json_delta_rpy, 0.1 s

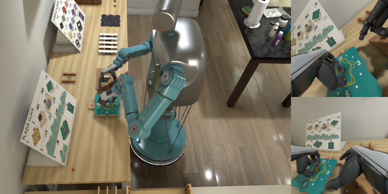R 393 15 64, -1 79 -61, 100 2 1, 54, tips 15 -1 124, 15 94 126, 6 43 74. L 390 129 33, 0 0 -100, -96 -26 0, 6, tips 18 -32 106, 18 -62 108, 7 -44 64. Base. Camera 313 1066 1333, -9 -60 -79, -100 4 8

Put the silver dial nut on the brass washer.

{"left": {"position": {"x": 0.0, "y": 0.1, "z": -0.8}, "grip": 0.00}}
